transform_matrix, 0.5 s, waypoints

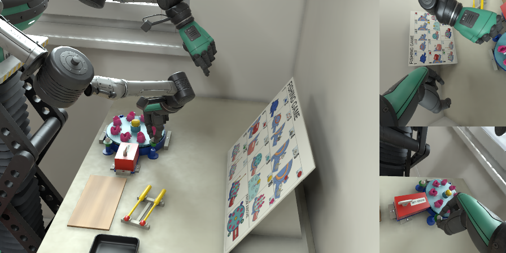R 375 79 848, 0 0 -100, -68 74 0, 3, tips 15 33 124, 16 57 125, 7 45 62, -10 42 56, -22 41 51. L 481 259 996, 27 38 -88, -60 79 15, 25, tips 15 -19 124, 15 -74 126, 6 -44 74, -10 -40 66, -22 -39 60. Base. Camera 597 -1025 1549, -9 86 -51, 99 14 5
right matrix: -0.738 -0.675 0.003 0.375 -0.675 0.738 0.001 0.079 -0.003 -0.002 -1.000 0.848; gripper: 0.003; thumb: 0.015 0.033 0.124; index: 0.016 0.057 0.125; middle: 0.007 0.045 0.062; ring: -0.010 0.042 0.056; little: -0.022 0.041 0.051
left matrix: -0.753 -0.599 0.272 0.481 -0.489 0.786 0.378 0.259 -0.440 0.152 -0.885 0.996; gripper: 0.025; thumb: 0.015 -0.019 0.124; index: 0.015 -0.074 0.126; middle: 0.006 -0.044 0.074; ring: -0.010 -0.040 0.066; little: -0.022 -0.039 0.060
base: 0.000 0.000 0.000

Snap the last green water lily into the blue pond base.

right matrix: -0.737 -0.676 -0.005 0.373 -0.676 0.737 -0.009 0.078 0.010 -0.004 -1.000 0.835; gripper: 0.000; thumb: 0.016 0.044 0.121; index: 0.018 0.047 0.122; little: -0.021 0.041 0.052
left little: -0.021 -0.039 0.060
